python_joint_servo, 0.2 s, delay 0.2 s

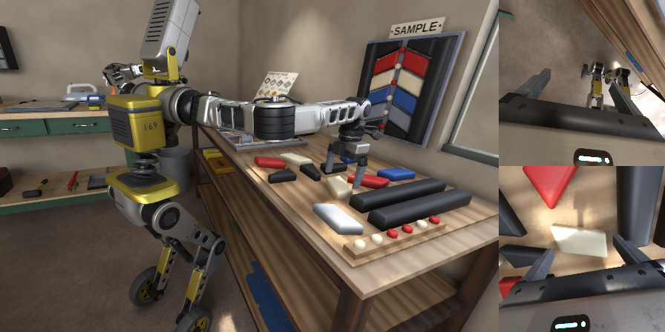R joints 76 108 -75 92 -86 92 15, 254 -605 61, 0 0 -100, -50 -87 0, 110. L joints 146 75 -122 128 -66 100 -129, 302 296 158, 0 0 -100, 0 -100 0, 110. Torso joints 333. Base. Camera -452 -774 364, 73 56 -39, 61 -79 3
right.servo_j([1.326, 1.879, -1.304, 1.605, -1.494, 1.603, 0.256])
right.gripper.move(0.110)
left.servo_j([2.548, 1.307, -2.126, 2.234, -1.144, 1.741, -2.246])
left.gripper.move(0.110)
torso.move(0.333)
base.move(0.000, 0.000, 0.000)

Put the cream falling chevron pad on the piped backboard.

right.servo_j([1.347, 1.890, -1.404, 1.633, -1.506, 1.515, 0.267])
